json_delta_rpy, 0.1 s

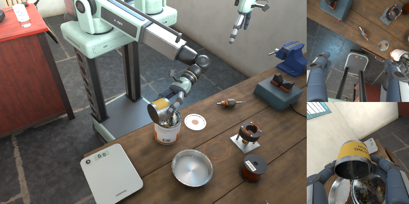R 591 -250 175, 5 -93 -36, -85 15 -50, 71, tips 0 -54 145, 12 34 147, -12 34 147. L 606 155 353, 0 0 -100, 26 -97 0, 126, tips 0 75 145, 12 -74 147, -12 -74 147. Camera 998 -672 776, -53 49 -70, 67 74 1

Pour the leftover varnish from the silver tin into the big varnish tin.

{"right": {"position": {"x": 0.6, "y": 2.6, "z": -0.6}, "rotation": {"roll": -2.8, "pitch": 0.6, "yaw": -0.1}, "grip": 0.45}}
